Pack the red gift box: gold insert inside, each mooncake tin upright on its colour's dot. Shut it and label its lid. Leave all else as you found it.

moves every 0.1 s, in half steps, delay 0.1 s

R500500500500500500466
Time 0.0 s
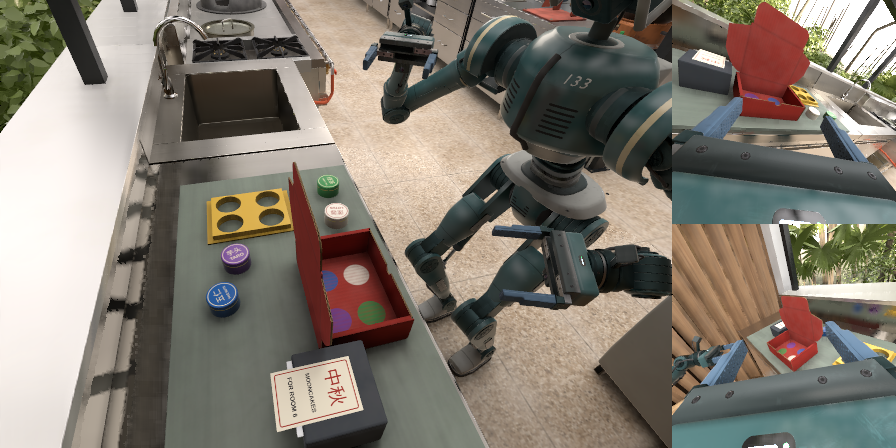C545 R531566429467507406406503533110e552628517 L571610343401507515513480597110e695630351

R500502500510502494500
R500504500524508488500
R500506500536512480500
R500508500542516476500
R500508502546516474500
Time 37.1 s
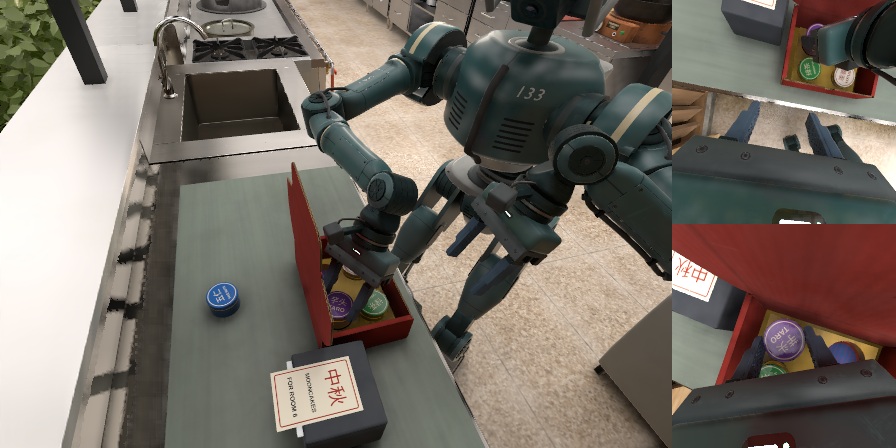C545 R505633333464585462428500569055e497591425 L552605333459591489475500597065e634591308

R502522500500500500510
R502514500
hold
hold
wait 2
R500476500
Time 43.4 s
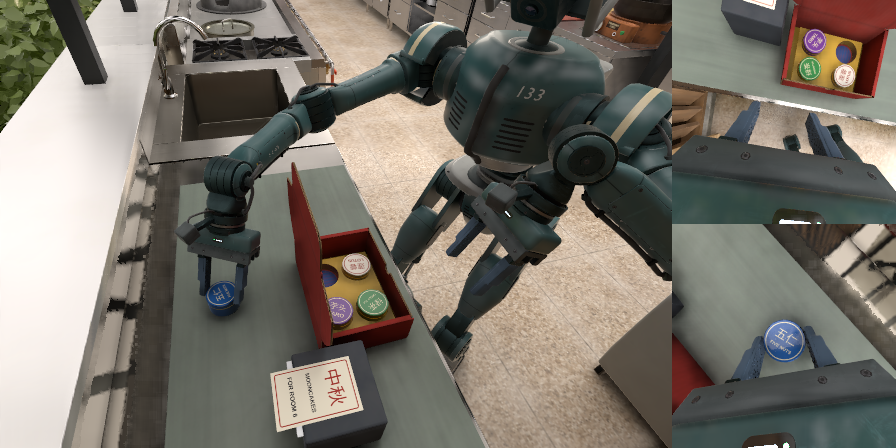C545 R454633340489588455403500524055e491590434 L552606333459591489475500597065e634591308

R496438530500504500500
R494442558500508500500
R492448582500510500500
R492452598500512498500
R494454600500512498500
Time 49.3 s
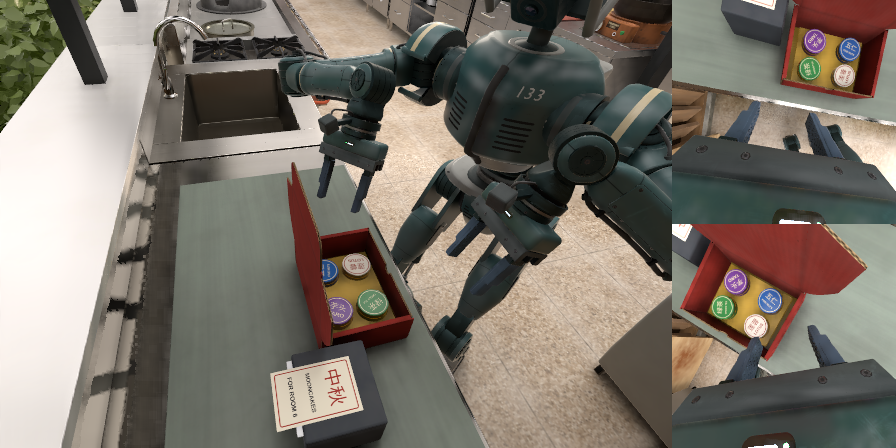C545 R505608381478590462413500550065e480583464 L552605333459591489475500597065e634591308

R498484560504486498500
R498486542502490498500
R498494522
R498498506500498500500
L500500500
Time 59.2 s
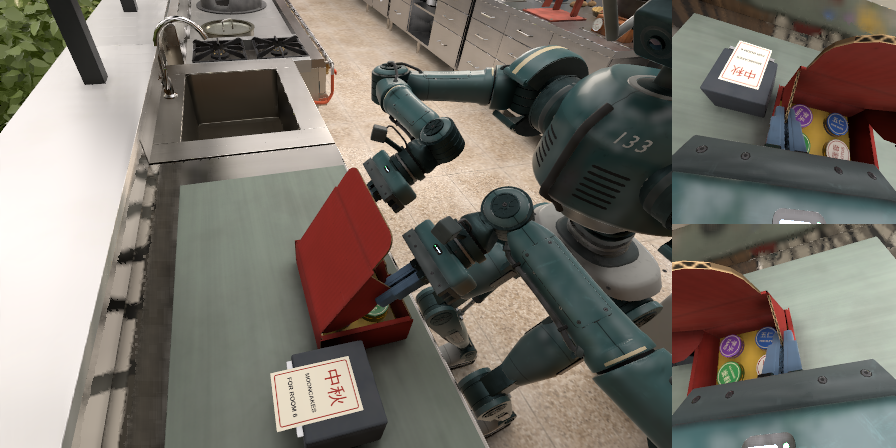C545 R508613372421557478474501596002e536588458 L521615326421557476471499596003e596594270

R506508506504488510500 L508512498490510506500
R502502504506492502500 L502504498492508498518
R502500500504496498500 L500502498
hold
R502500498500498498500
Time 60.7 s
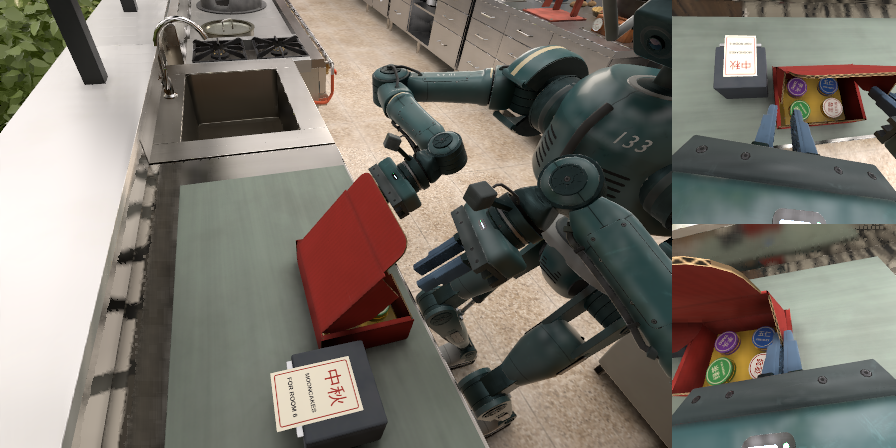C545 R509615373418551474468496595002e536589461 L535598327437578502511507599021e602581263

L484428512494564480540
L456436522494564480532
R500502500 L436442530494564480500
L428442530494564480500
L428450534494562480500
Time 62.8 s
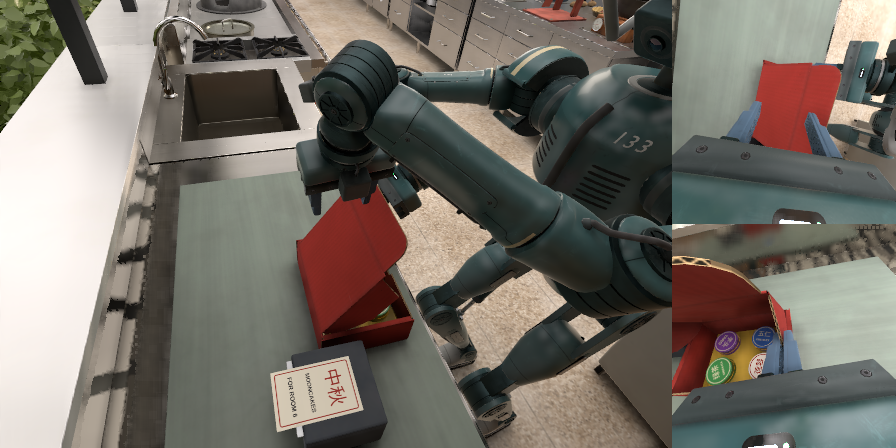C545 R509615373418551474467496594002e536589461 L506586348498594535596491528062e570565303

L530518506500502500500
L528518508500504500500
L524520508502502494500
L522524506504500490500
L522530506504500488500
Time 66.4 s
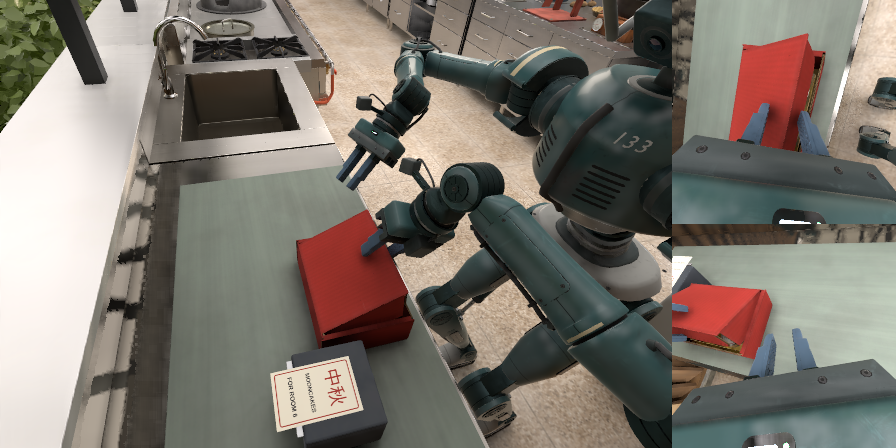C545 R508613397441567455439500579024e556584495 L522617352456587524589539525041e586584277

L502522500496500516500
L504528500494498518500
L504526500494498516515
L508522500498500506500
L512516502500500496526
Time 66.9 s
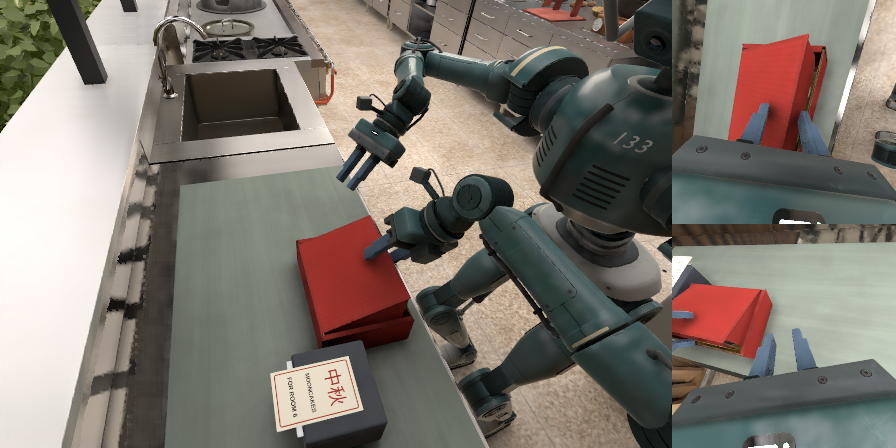C545 R508613397441567455439500579024e556584495 L524622353445581520583550523051e588588275

L516510504502500492500
R500500500 L518510506502500490514
L516518504504500486500
L516528506506500480500
L514534504506500480500
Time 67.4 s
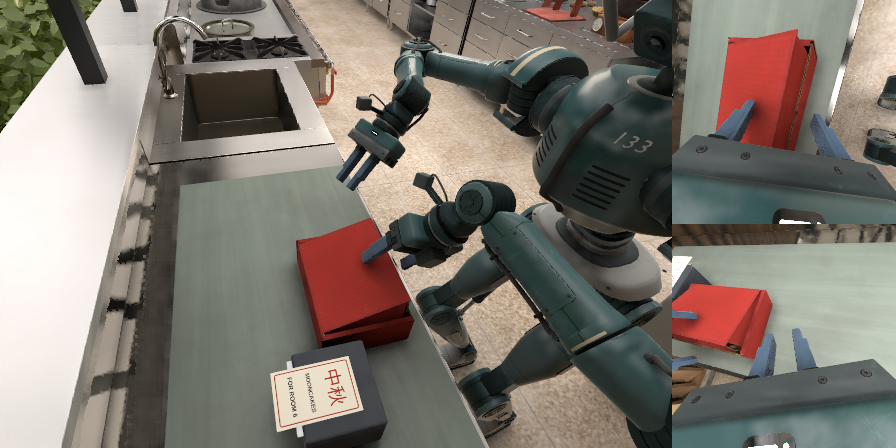C545 R508613397441567455439500579024e556584495 L527625354453585522587542525079e588589275

L512532504504502484500
L508526502502502488500
L504518502502500492500
hold
L502506500500500496500
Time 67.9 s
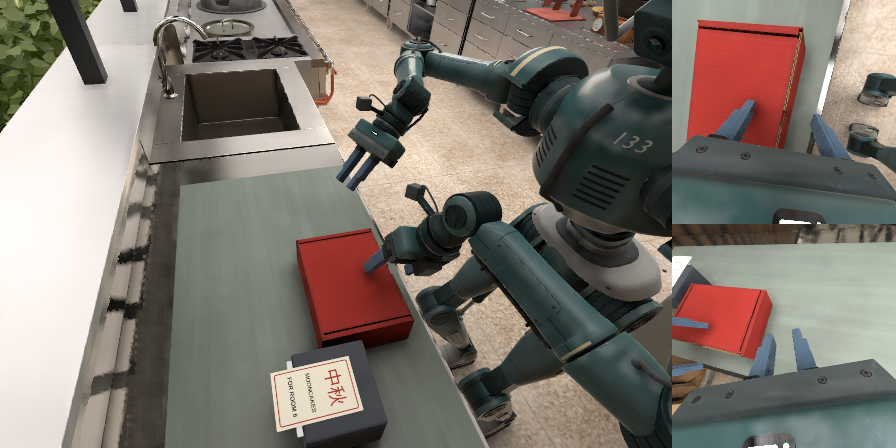C545 R508613397441567455439500579024e556584495 L529631354461589525591533526079e588591276

L502492500
L500472500500500496460
L498446492500500498460
L496434482500500500460
L494440462500500500460
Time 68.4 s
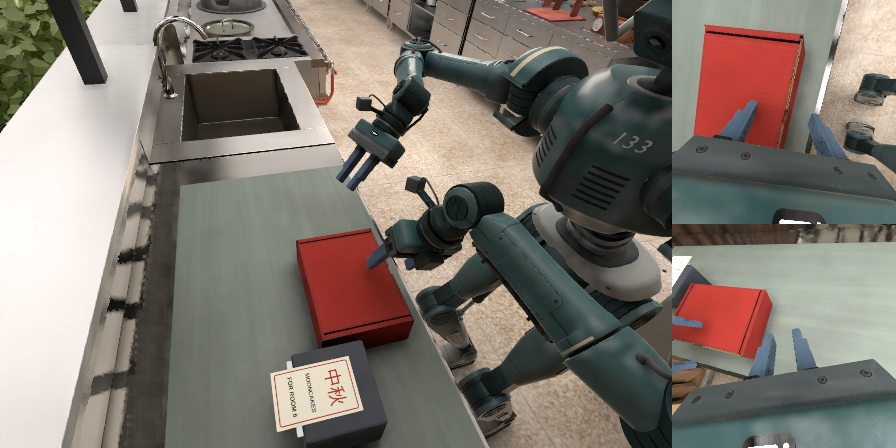C545 R508613397441567455439500579024e556584495 L529623353463589525592531525063e588586275

L492452448500500500460
L492466450500500500463
L494476462
L496488480
hold
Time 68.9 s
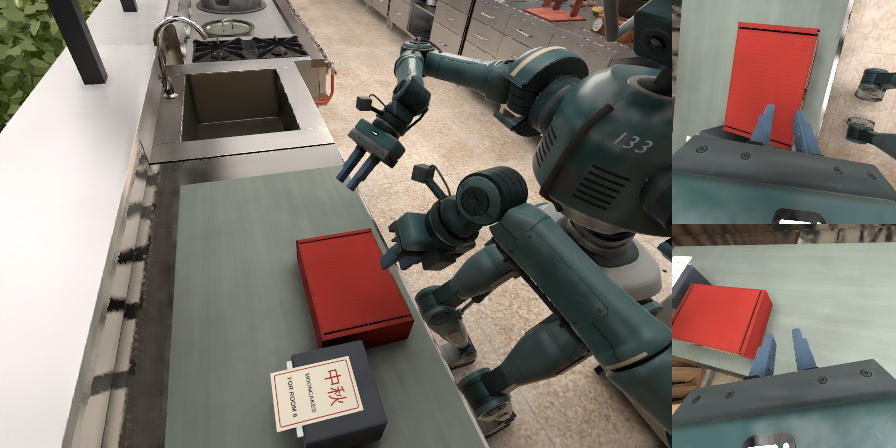C545 R508613397441567455439500579024e556584495 L528613342463589525592531525018e592583271

hold
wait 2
B501500501
B506499511
B516498528
B526498546
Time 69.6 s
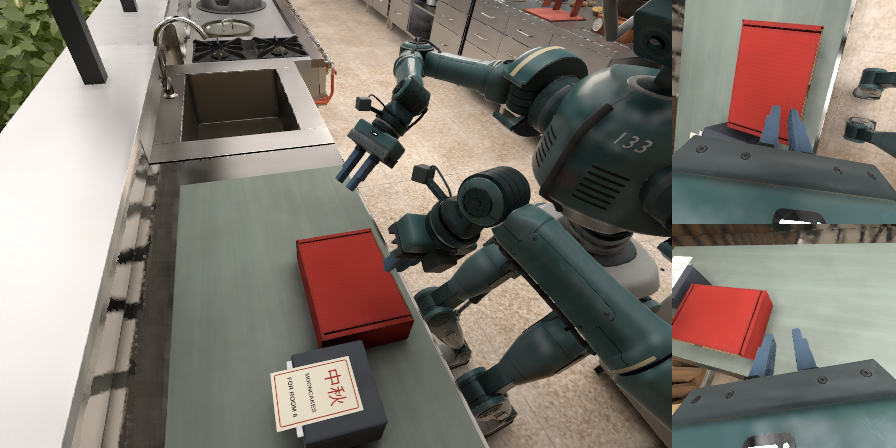C545 R506613394442567454438500578024e550584492 L527613340462589524591531527013e594583269

B533498557
B534498560
B531498554
B522499539
B511499519
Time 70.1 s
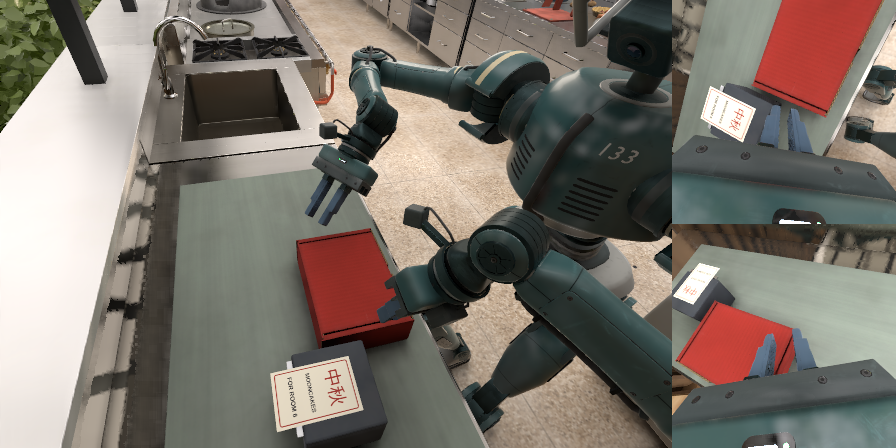C545 R492613364452567443424500564024e516584469 L523613315458589517584531544013e602583258

hold
hold
hold
hold
hold
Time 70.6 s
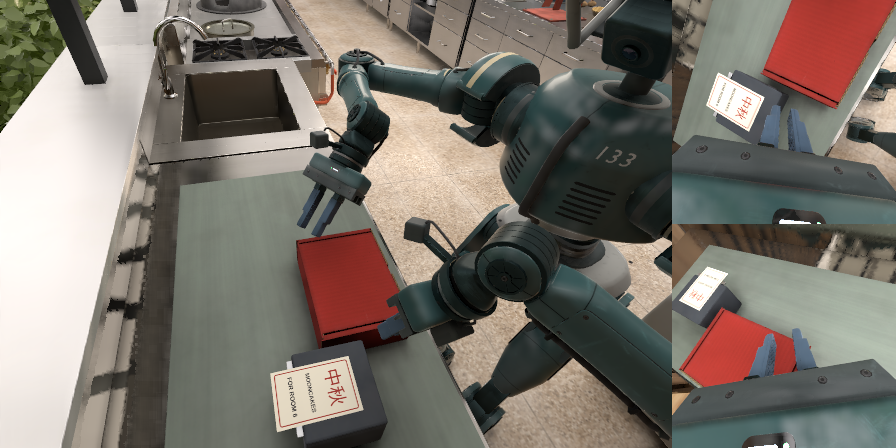C545 R491613361453567442422500563024e515584468 L523613313458589516583531546013e603583258

hold
R496502480492500486500
R492504460486500472500
R490504446480500462500
R490504440476500456500
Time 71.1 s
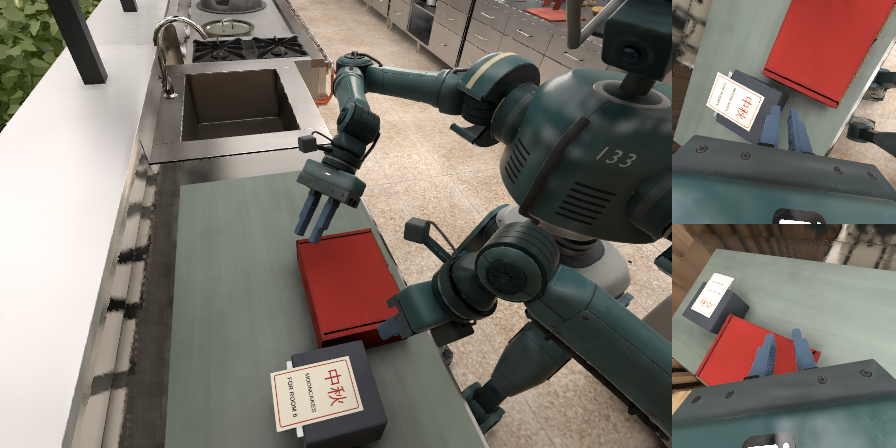C545 R490614354465569436424518562024e513585464 L523613312458589516583531546013e603583258

R488502436474500454500
R486502434476498454500
R486502436476498454500
R488500436474500454500
R488500436474500454500
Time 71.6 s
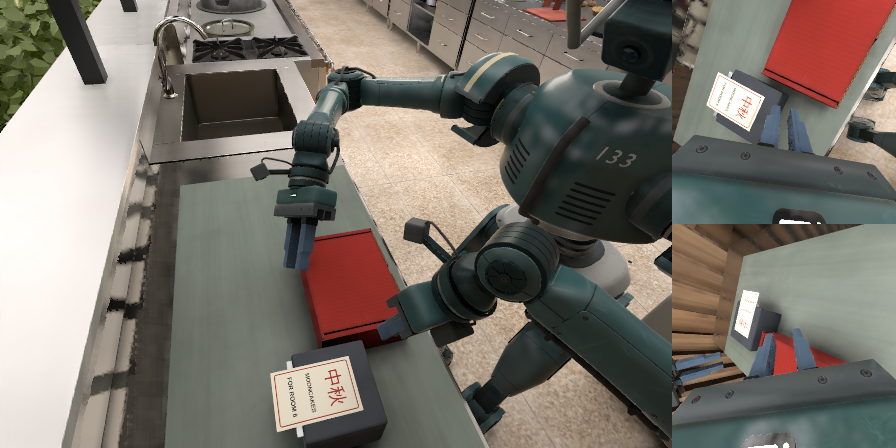C545 R487614337494561421441561552024e509591453 L523613312458589516583531546013e603583258

R486498436476500454500
R486498436476500454500
R486498436476500454500
R486498438474500454500
R486496440476500456500
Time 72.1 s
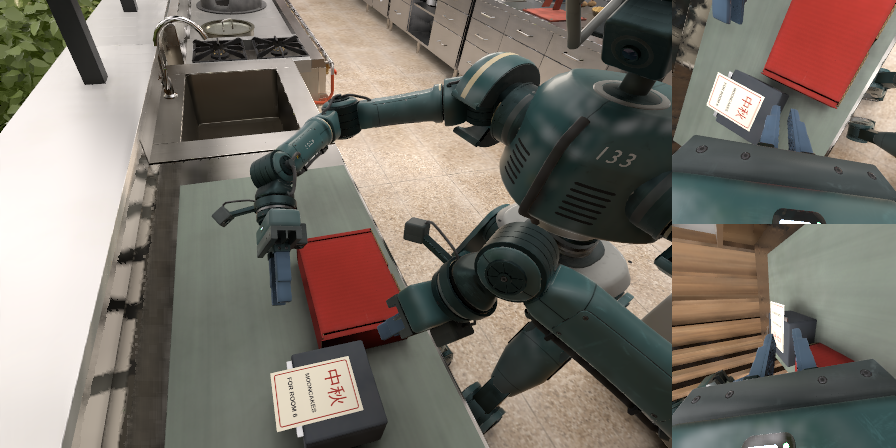C545 R483614320517540410473590535024e508602437 L523613312458589516583531546013e603583258

R486496448480500462500
R488496460484500470500
R494498478490500484500
R498500492496500494500
hold
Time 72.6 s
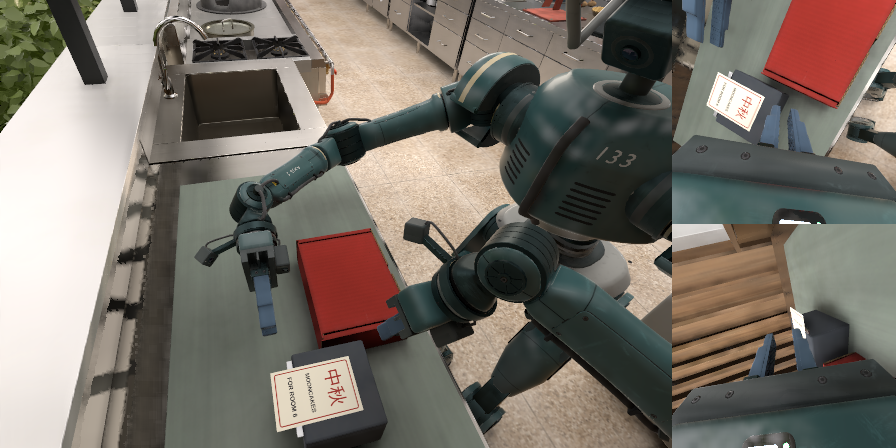C545 R481613312525524406494597523024e509608426 L523613312458589516583531546013e603583258

hold
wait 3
R504516492
R506534482500502500496
R508544472
R508542468500502500500
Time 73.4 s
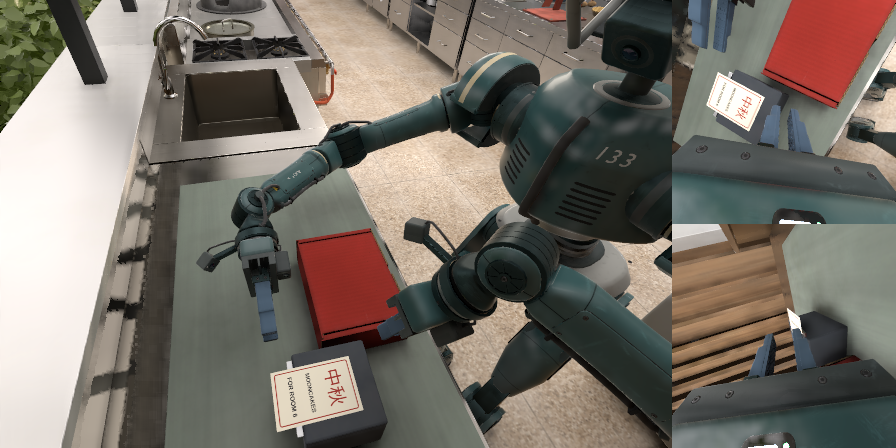C545 R482617309524524406494597523020e510610423 L523613312458589516583531546013e603583258

R510532466
R510522464
R508512464
R508508468
R504504480
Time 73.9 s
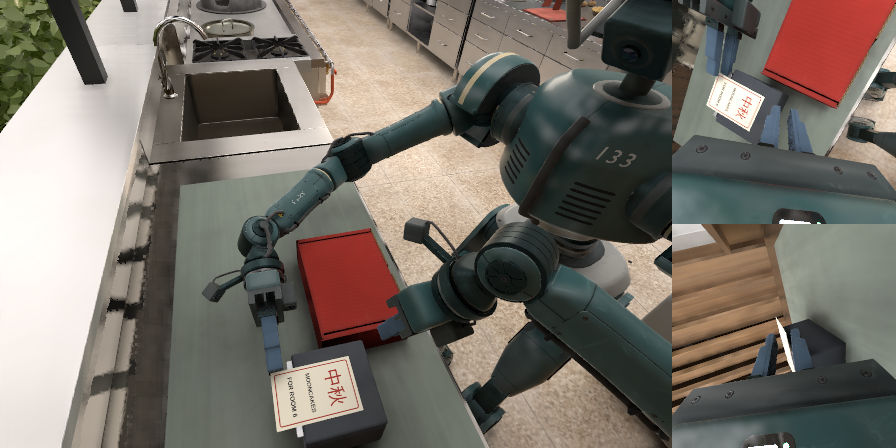C545 R484624300523524406495597523020e512612415 L523613312458589516583531546013e603583258

hold
hold
R500500500500502500480
R500500500
R500500500500500500500
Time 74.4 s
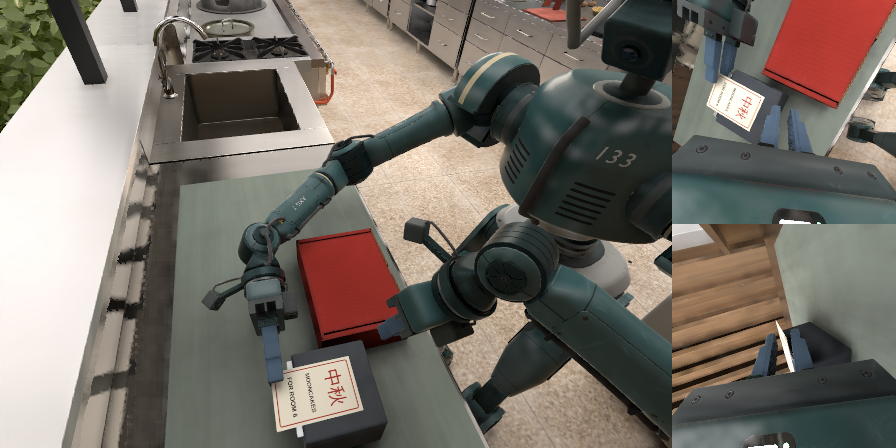C545 R485624298523524406495597523013e512612414 L523613312458589516583531546013e603583258

hold
hold
hold
R486498498 L498498522502504496500
R472490496 L498494546504508490500
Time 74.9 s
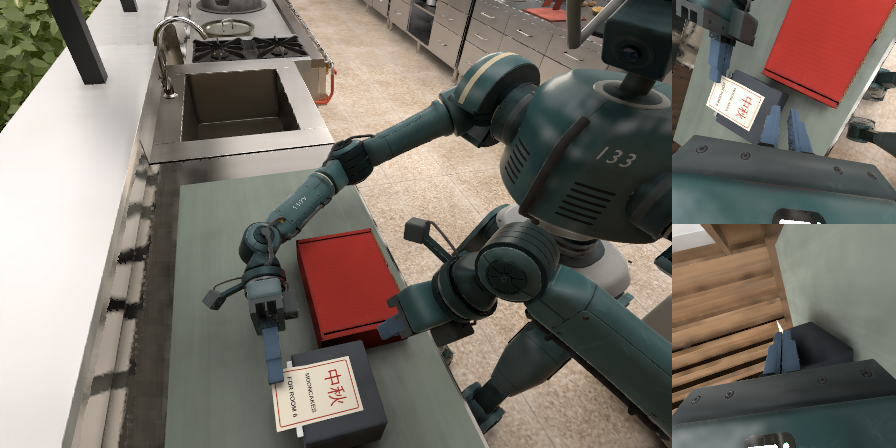C545 R485624298523524406495597523000e512612414 L523613313458590516583531546013e601583259

R456470492 L494490572506510486500
R458454490 L492488588506514482500
R466436490500500502500 L494484604508516480500
R476430500 L494484608508516478500
R500438528 L494486602508516480500
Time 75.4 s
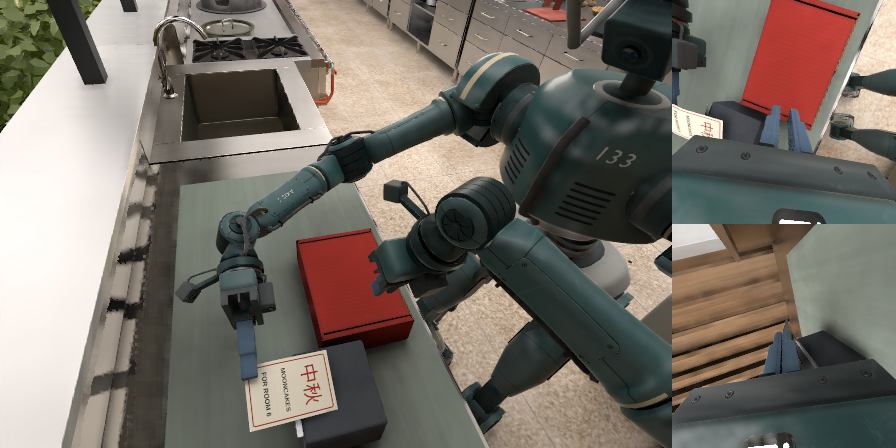C545 R476613296523524406494597523000e510603407 L521610335475593525592515537013e584580271

R522454564500500500500 L496486594508516482500
R538472590498498500500 L498488574508512486500
R546486600 L498492552504508490500
R548500602498496498500 L498496524502504494500
R548508604498496498500
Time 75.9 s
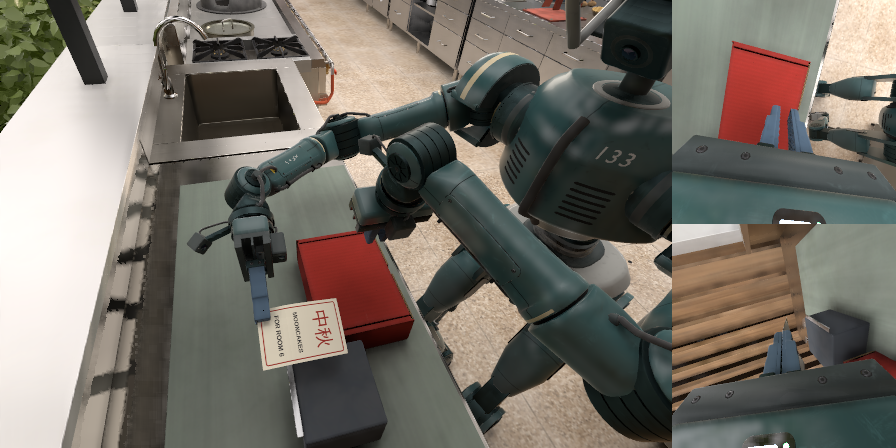C545 R483604316523523406494597523000e508605435 L520607354491594532596500527013e573578283

R546518602 L500500500
R546522600498496498500
R544524596
R540522588
R530518570498498500500
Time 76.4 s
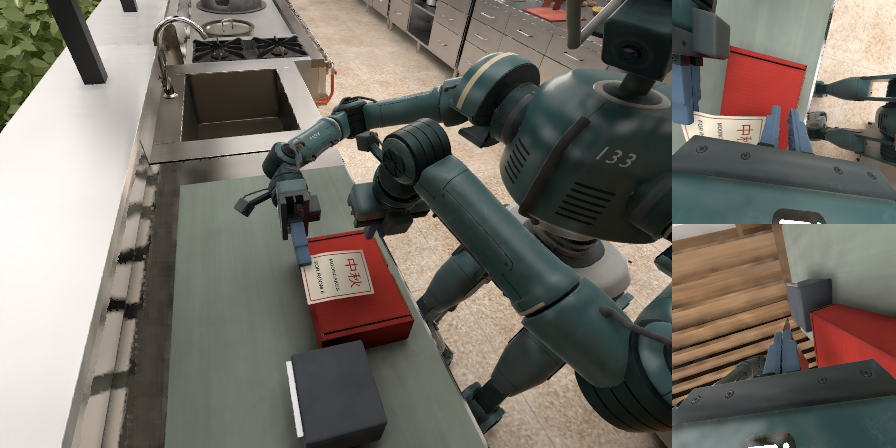C545 R494609342525522406495598521000e517607462 L520607355491594533596500527013e573578283

R522514548
R512508524498498500500
hold
hold
R498500500
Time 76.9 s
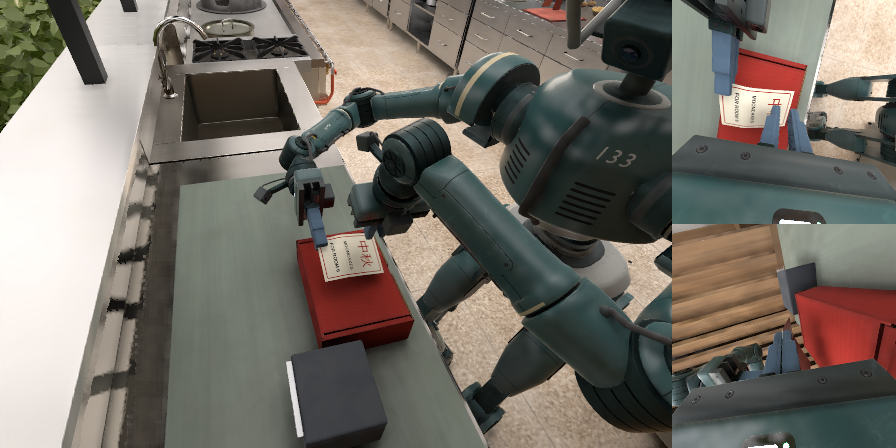C545 R498611350526521406494598520000e521606468 L520607354491594533596500527013e573578283

hold
hold
hold
R500514500 L498518500
R498528500 L496538498
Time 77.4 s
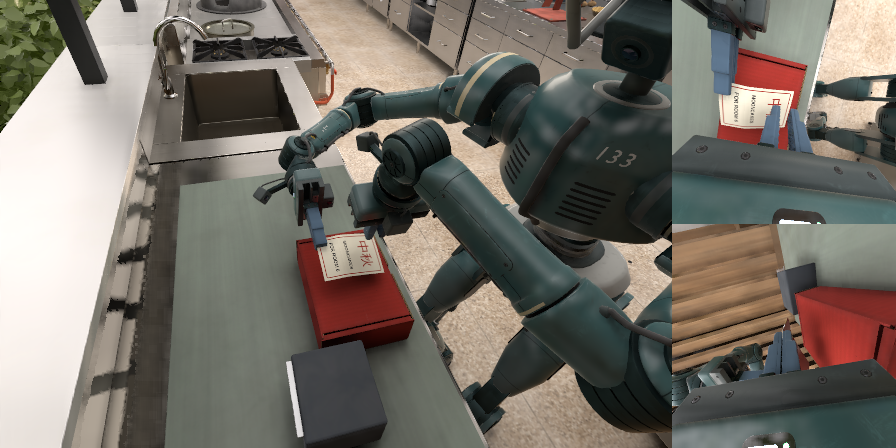C545 R498612350526521406494598520000e521607468 L520607354491594533596500527013e573578283

R498540500 L494556496
R498542500 L494562494
R498538500 L496558496
R498530500 L496546498
R498516500 L498536498
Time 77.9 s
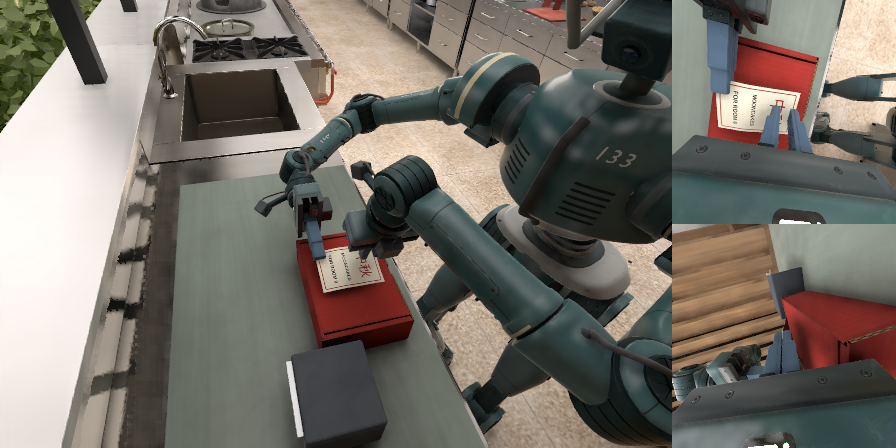C545 R497621350526521406494598520000e523611467 L519621354491594533596500527013e574586282

L500530498
R500500500 L500518500
hold
hold
hold
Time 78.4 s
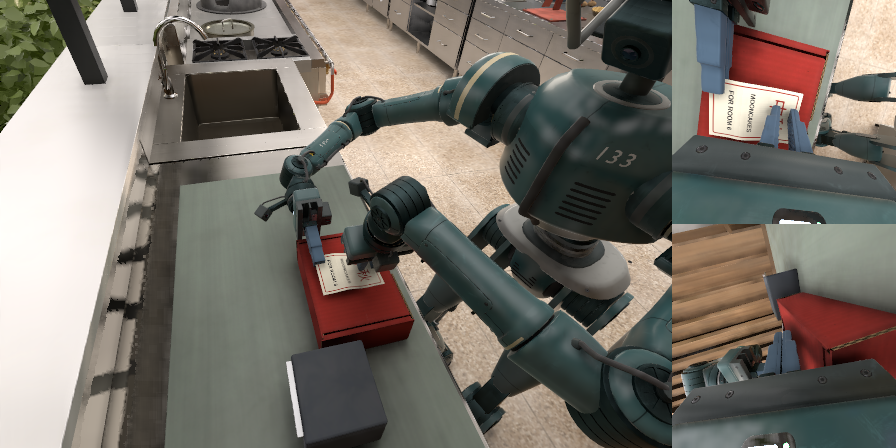C545 R497623350526521406494598520000e523611467 L519627354491594533596500527013e575588282

L500500500
L500504500
L500508500
L500510500
L500510500
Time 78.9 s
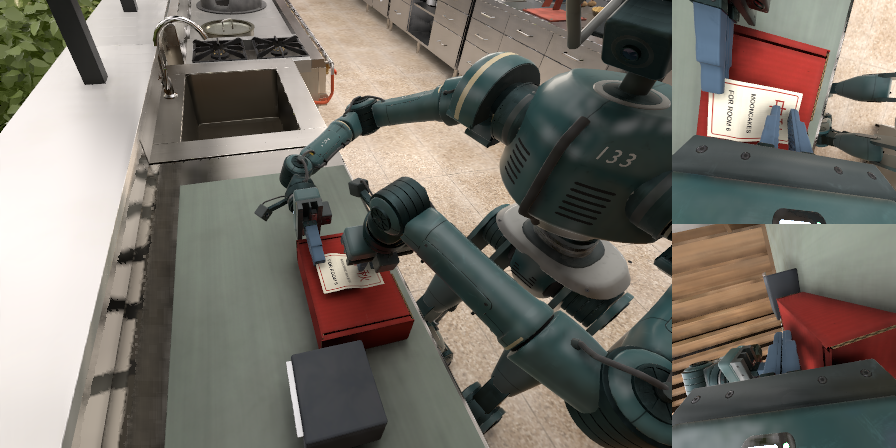C545 R497623351527521406494598520000e523611467 L519627354491594533596500527013e575588282

L500510500
L500512500
hold
hold
L500512500
hold
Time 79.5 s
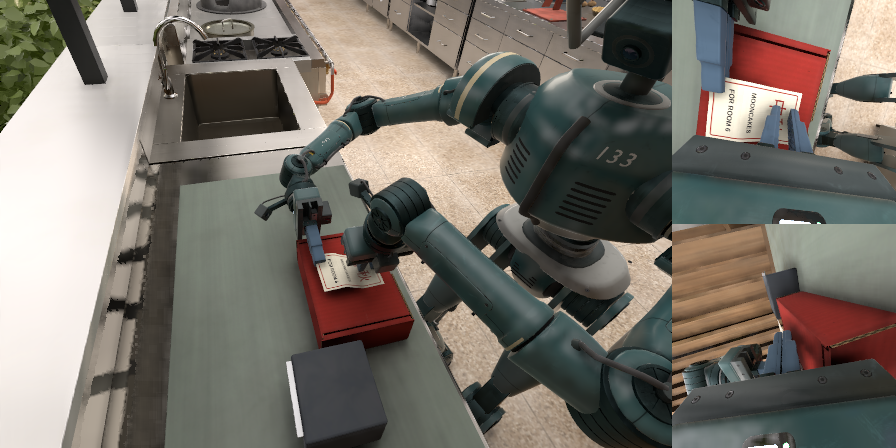C545 R497623351527521406494598520000e523611467 L519627354490594533596500527013e575588282

hold
R498496496500502500510
R498494496
hold
R498500502
R494496520
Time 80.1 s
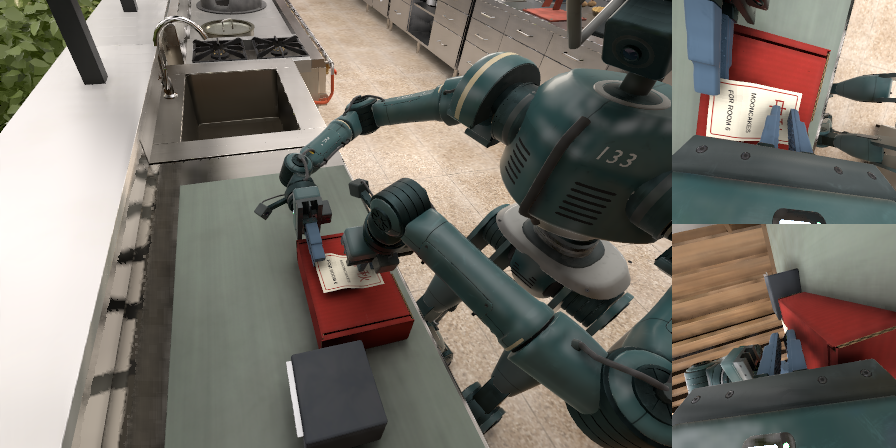C545 R497622350526521406494598520010e522611467 L519627354490594533596500527013e575589282

R488490542500502498514
R478480562
R480474568500500500540
R480462572500498500540
R480452572500498500540 L500510500
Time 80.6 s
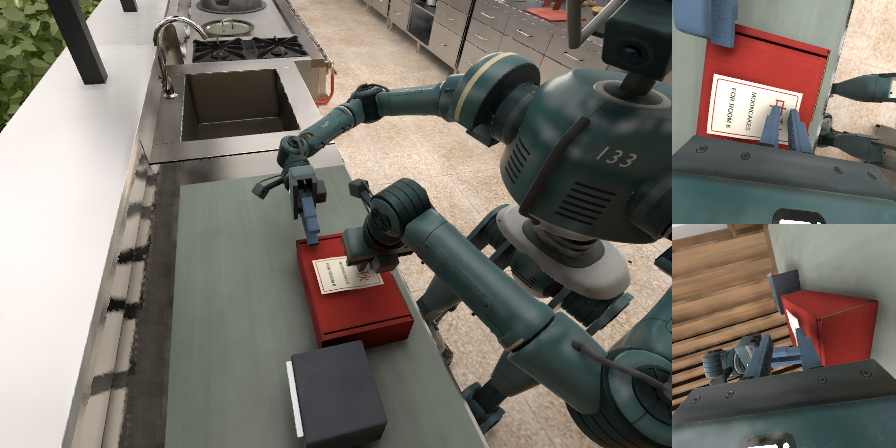C545 R493616365526521406495598520042e526604476 L519627353490594533596500527013e575589282

R484452556500500500534 L498496498
R490460534 L490482496
R496476514 L462480490
L442492484
L454514488500500502500
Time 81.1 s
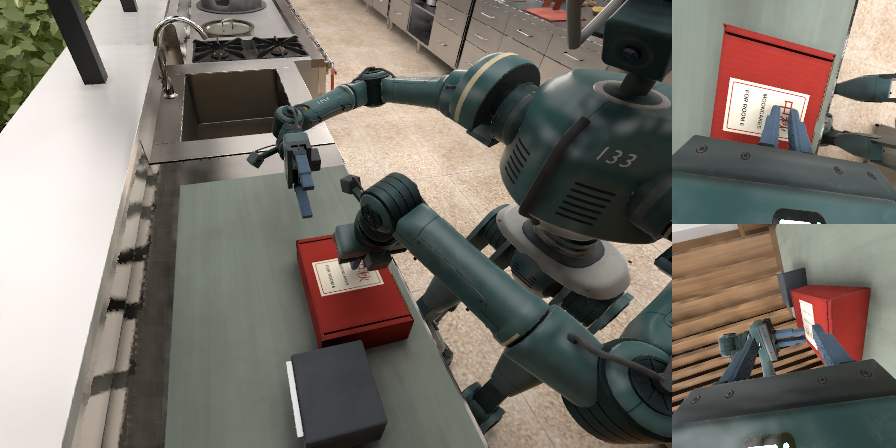C545 R491607374526521406495598520076e529598481 L512625351491594533596500527013e573586285

L482528496500500504500
L500522500502500500500
R500500500 L502508500502500494500
L500496500500500494500
L492482498498500500500
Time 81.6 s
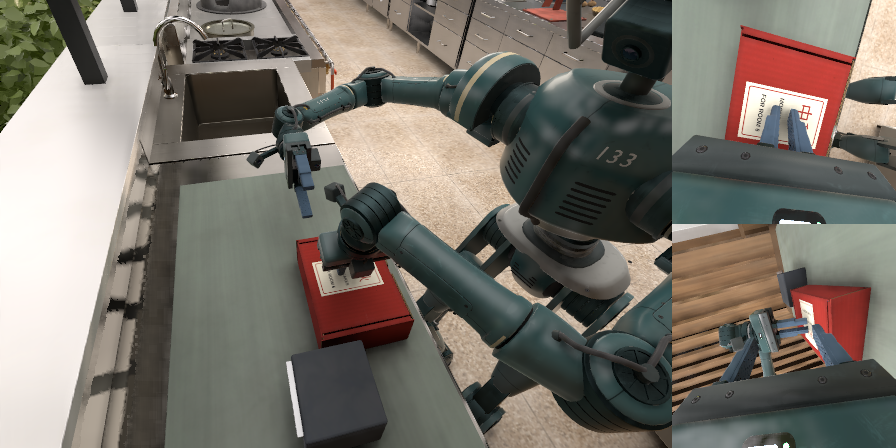C545 R491608374526521406495598520076e528598481 L510627351492594534596498527013e572588286

L466480490
L444492484500500502500
L456516488500500504500
L482528496
L498522500500500498500
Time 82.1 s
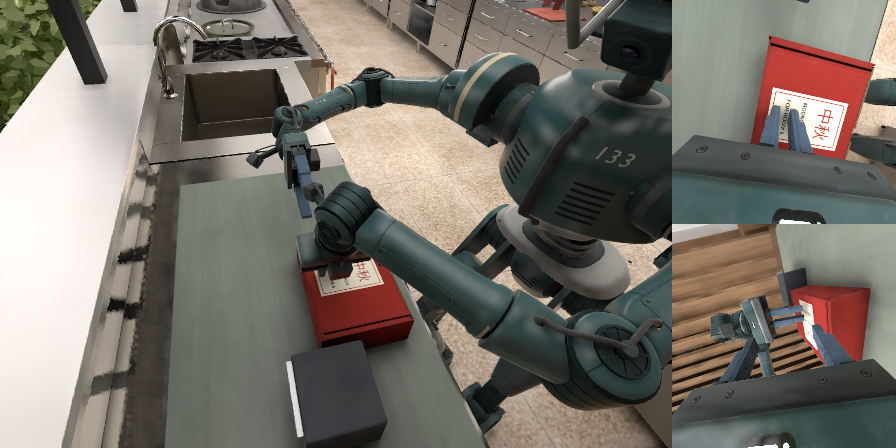C545 R491607374526521406495598520076e528598481 L501627349490594533596501527013e569586290

L500508500500500492500
L500490500500500492500
L502468496500500496540
L508444482500500500540
L516434462500500500540
